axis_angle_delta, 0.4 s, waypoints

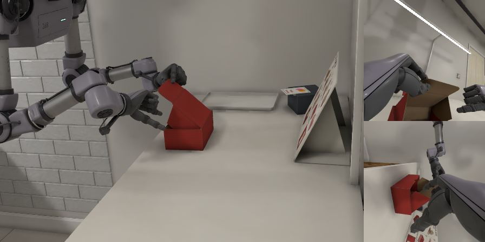R 451 -132 126, 76 33 -56, -29 94 17, 64, tips 14 -7 124, 25 100 126, 5 43 74, -11 40 66, -27 38 59. L 445 68 182, 34 -92 -18, -71 -13 -69, 0, tips 15 -37 124, 21 -48 125, 5 -45 62, -12 -42 56, -28 -40 51. Base. Camera 852 -1404 588, -24 91 -34, 97 23 -8

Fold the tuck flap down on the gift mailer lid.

right position: 7.5 -2.2 0.2; rotation: 0.02 1.00 0.10 25.3; gripper: 6.4; thumb: 0.0 0.0 0.0; index: 0.0 0.0 0.0; middle: 0.0 0.0 0.0; ring: 0.0 0.0 0.0; little: 0.0 0.0 0.0
left position: 0.1 0.0 0.0; rotation: 0.05 -0.99 -0.10 0.1; thumb: 0.1 -1.1 -0.3; index: -0.1 1.0 -0.4; middle: 0.0 0.0 0.0; ring: 0.0 0.1 0.1; little: 0.0 0.0 0.0
base: 0.0 0.0 0.0
